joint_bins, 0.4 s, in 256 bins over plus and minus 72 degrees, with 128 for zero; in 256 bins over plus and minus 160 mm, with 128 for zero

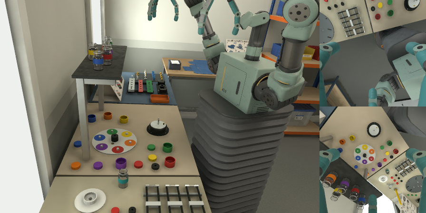R joints 158 20 -128 61 -101 157 51, 403 -210 1429, 0 0 -100, -5 100 0, 125, tips 0 -71 147, 61 35 147, -61 35 147. L joints 160 20 -119 69 -97 156 -111, 355 156 1437, 0 0 -100, 0 -100 0, 125, tips 0 71 147, 61 -35 147, -61 -35 147. Torso joints 381. Base. Camera 797 849 1539, -34 -83 -44, -94 34 7

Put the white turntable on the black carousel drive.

111 147 150 164 134 101 149 177 128 135 128 117 122 128 139 122 128 118 152 139 161 130 110 154 178 128 122 128 118 134 128 137 134 128 128 128 128 128
